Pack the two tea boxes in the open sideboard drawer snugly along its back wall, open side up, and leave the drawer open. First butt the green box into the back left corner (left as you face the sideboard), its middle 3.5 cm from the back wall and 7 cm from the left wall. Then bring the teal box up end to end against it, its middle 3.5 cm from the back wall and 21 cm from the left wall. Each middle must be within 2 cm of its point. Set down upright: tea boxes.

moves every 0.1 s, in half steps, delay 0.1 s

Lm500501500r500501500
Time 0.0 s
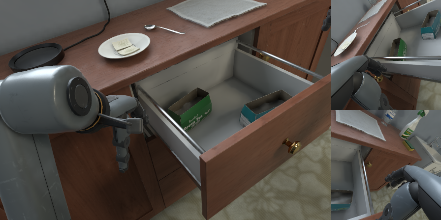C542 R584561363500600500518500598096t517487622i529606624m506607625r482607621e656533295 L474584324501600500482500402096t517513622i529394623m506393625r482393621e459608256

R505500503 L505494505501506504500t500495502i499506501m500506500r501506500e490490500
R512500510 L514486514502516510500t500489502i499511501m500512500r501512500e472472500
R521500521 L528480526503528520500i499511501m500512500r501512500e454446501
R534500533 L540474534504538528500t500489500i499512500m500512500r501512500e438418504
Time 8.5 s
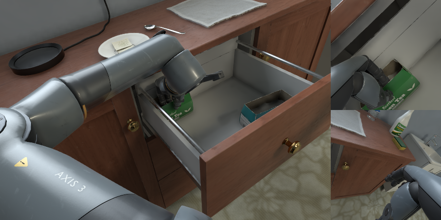C542 R608562386500600500518500598096t517487622i529606623m506607625r482607621e658536295 L494611380494599509538510408000t517463623i524447625m506448623r487451621e447545288

hold
R500500498
L500500500500498500500t500493498i500504498m500501500r500501500
R500500500 L500498500t500498499i500501499m500501500r500501500
L500496500500498500500t500501500i500499500m500499500r500499500
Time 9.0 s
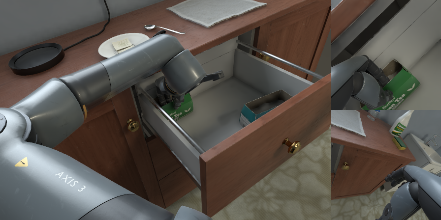C542 R608562386500600500518500598096t517487622i529606623m506607625r482607621e658536295 L494611380494599509539511409000t517463623i524446625m506448623r487451621e447545288

L500496500500496500500t500501500i500499500m500498500
L500496500500494500500t500501500i500498500m500497500r500498500
L500496500500492500500t500502500i500497500m500497500r500497500
L500496502502490500500t500506500i501493500m500493500r499492500
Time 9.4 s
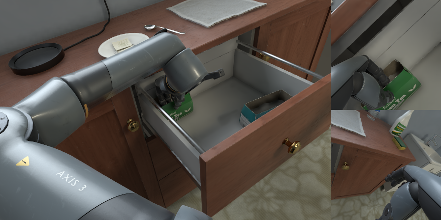C542 R608562386500600500518500598096t517487622i529606623m506607625r482607621e658536295 L494611381494599509542511410003t517465623i524445625m506446623r487450621e448545289

L500486502504494501500t500509500i501490500m500491501r499486500
L502474500506498501500i501492500m500492501r499489500
L507472495t500503500m500495501r499492500
L517478489502502500500t500499500i500499500
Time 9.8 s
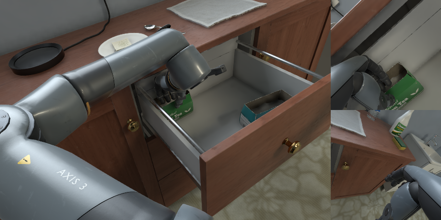C542 R608562386500600500518500598096t517487622i529606623m506607625r482607621e658536295 L494607381493599512546514412021t517474623i525435625m506437624r486437621e448544289

L530486487500504500500
L543490487498504498500m500499500
L557494487495504495500
L569496487491506493500
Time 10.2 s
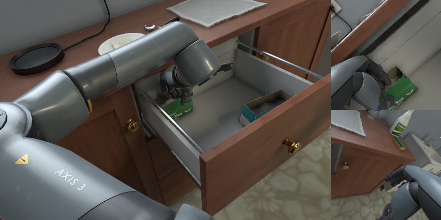C542 R608562386500600500518500598096t517487622i529606623m506607625r482607621e658536295 L500604378494599511544513411020t517472623i525435625m506435624r486435621e449544290

L585496485487508494500
L597496483487508494500
L602496480485508492500
L604496480485510492500
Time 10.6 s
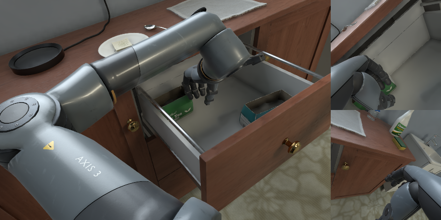C542 R608562386500600500518500598096t517487622i529606623m506607625r482607621e658536295 L518603375499600504540504408021t517472623i525435625m506435624r486435621e454548299

L600496482485510492500
L595498483487508494500
L583498485489506494500
L573498487489506494500
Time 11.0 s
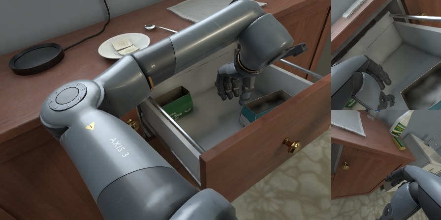C542 R608562386500600500518500598096t517487622i529606623m506607625r482607621e658536295 L541602370504600492533491406021t517472623i525435625m506435624r486435621e466553311

L571496487489506496500
L573496487489506496500
L563498488491506495500
L547498491493504497500
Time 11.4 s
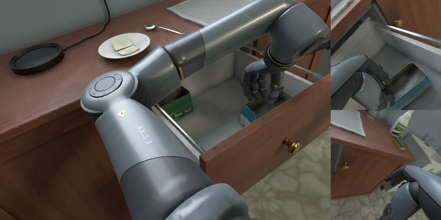C542 R608562386500600500518500598096t517487622i529606623m506607625r482607621e658536295 L559601366507598482528481406021t517472623i525435625m506435624r486435621e479555320

L523498494
L508500499
hold
L500500500500502500500
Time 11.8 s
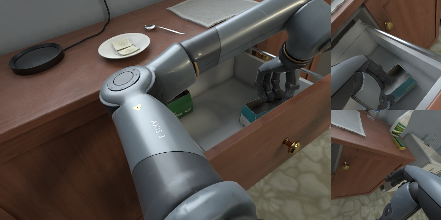C542 R608562386500600500518500598096t517487622i529606623m506607625r482607621e658536295 L564601365507598480527479406021t517472623i525435625m506435624r486435621e482556321

hold
hold
L498514502500498500500
L497528505502496500500
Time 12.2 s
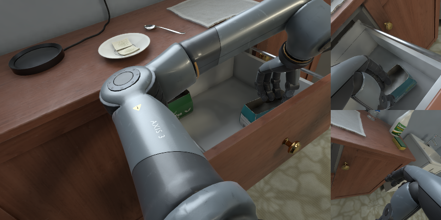C542 R608562386500600500518500598096t517487622i529606623m506607625r482607621e658536295 L564601365507598480526479406021t517472623i525435625m506435624r486435621e481556321

L498536500
L501534496500498500500t500498500i500503500m500503500r500503500
L505528491t500496500i500505500m500505500r500505500
L505522491500500498500r500505500
